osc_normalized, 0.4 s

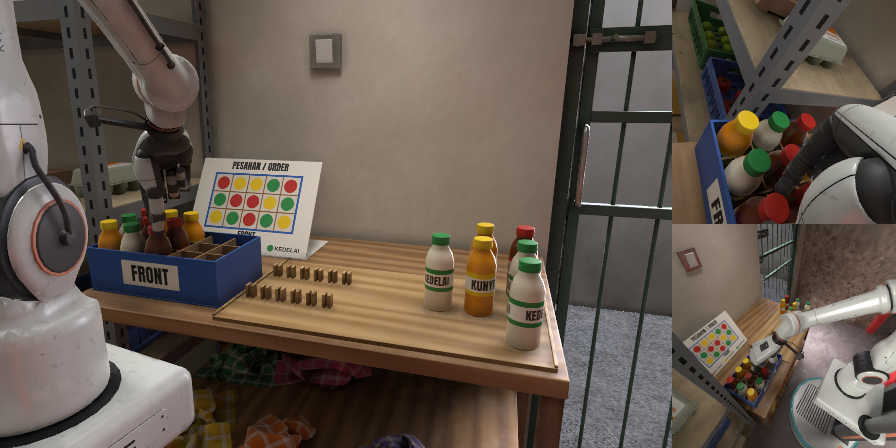R 460 239 148, 0 0 -100, 59 81 0, 17, tips 22 39 177, 22 92 178, 10 63 89, -14 61 79, -31 59 73. Camera -200 -496 379, 86 45 -25, 46 -89 0

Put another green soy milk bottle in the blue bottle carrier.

[0.128, -0.396, 0.116, 0.000, 0.000, 0.000, 0.56, 0.000, -0.045, -0.001, -0.006, 0.070, 0.001, -0.006, 0.001, 0.054, 0.002, -0.026, 0.066, 0.002, -0.021, 0.051]
